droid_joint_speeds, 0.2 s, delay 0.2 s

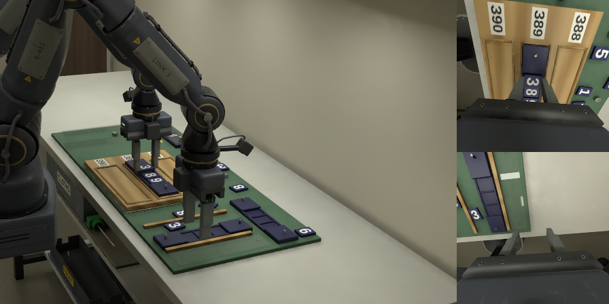R joints 18 15 -12 114 -21 43 -15, 349 -396 105, 0 0 -100, 0 -100 0, 56. L joints -49 53 -32 103 12 38 107, 424 22 52, 0 0 -100, 100 0 0, 35. Torso joints 469. Base. Camera -213 -1474 726, 46 81 -36, 88 -48 6

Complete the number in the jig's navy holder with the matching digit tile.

[0.00, 0.00, 0.00, 0.00, 0.00, 0.00, 0.00, 0.49, 0.01, 0.02, 0.01, 0.00, 0.01, -0.02, -0.01, 1.00, 0.000, 0.000, 0.000, 0.00]
